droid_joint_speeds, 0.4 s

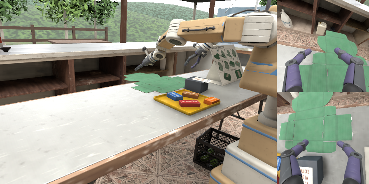R joints 104 7 -126 55 -32 18 -122, 636 -96 932, 43 36 -83, 19 -93 -31, 81, tips 0 -49 146, 0 49 147. L joints 89 16 -115 49 -21 -20 -125, 741 246 926, 85 0 -53, 19 -93 30, 65, tips 0 41 145, 0 -40 146. Torso joints 474. Base. Camera -329 942 1183, 80 -51 -32, -53 -85 4

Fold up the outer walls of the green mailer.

[0.04, 0.03, 0.05, 0.06, -0.04, -0.04, -0.02, 0.35, 0.000, 0.000, 0.000, 0.000, 0.000, 0.000, 0.05, 0.04, 0.02, 0.09, -0.02, -0.05, 0.00, 0.48, 0.000, 0.000, 0.000, 0.000, 0.000, 0.000, -0.099, 0.000, 0.000, 0.000]
